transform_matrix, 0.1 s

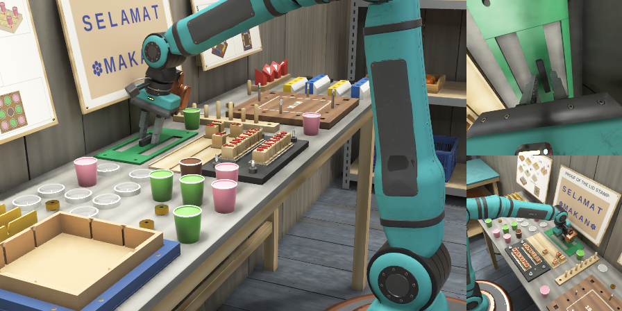R 718 -116 25, 26 -2 -97, 96 -6 26, 26. Camera -34 1165 455, 36 -88 -31, -93 -38 -1
matrix: 0.065 0.964 0.259 0.718 0.998 -0.062 -0.018 -0.116 -0.001 0.259 -0.966 0.025; gripper: 0.026

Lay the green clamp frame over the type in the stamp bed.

matrix: 0.065 0.964 0.259 0.718 0.998 -0.063 -0.018 -0.116 -0.001 0.259 -0.966 0.025; gripper: 0.010
